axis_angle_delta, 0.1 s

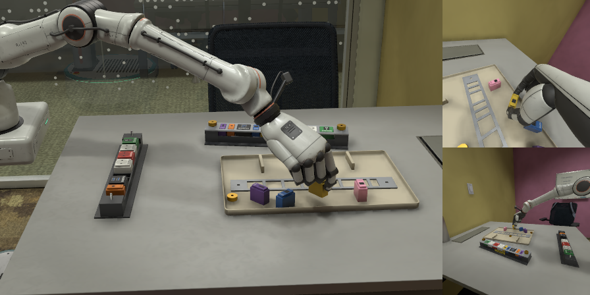R 893 -355 65, 32 21 -93, 56 -83 0, 22, tips 21 36 176, 22 95 178, 9 62 91, -14 58 81, -31 59 73. Base. Camera 558 -1625 741, 8 91 -41, 100 -9 -2

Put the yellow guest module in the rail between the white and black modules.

position: -0.9 0.3 3.3; rotation: 0.02 0.03 1.00 1.0; gripper: 0.7; thumb: 0.1 1.7 -0.4; index: 0.2 -1.5 -0.4; middle: 0.0 0.2 -0.1; ring: 0.0 0.2 -0.1; little: 0.0 0.0 -0.1
